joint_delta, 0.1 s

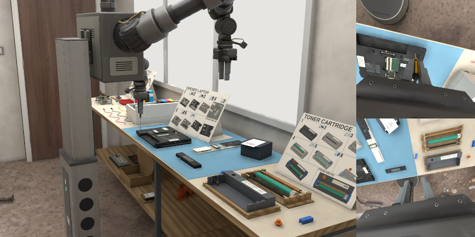R joints 128 40 -124 123 -69 20 -12, 449 -290 1242, 0 0 -100, -1 -100 0, 30. L joints 75 65 -110 114 -60 -19 132, 367 425 958, 0 0 -100, 6 100 0, 14. Torso joints 932. Base. Camera -498 -1609 1457, 47 85 -24, 88 -48 0

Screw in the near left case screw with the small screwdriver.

L498498499499503499472486 B500500500
